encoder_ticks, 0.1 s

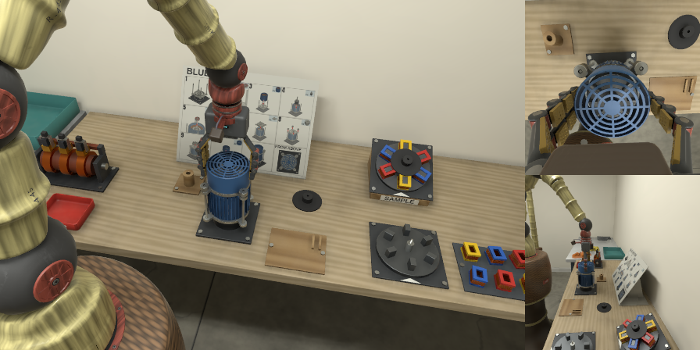R joints -3 6 35 101 0 38 -19, 524 26 979, 0 0 -100, 37 -93 0, 105. Torso joints 264. Base. Camera -72 -399 1614, 66 36 -66, 51 -86 4
2015,2117,2448,3193,2050,2477,1836,105,264,0,0,2048

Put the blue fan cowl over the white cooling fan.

2015,2117,2449,3194,2050,2477,1835,116,264,0,0,2048
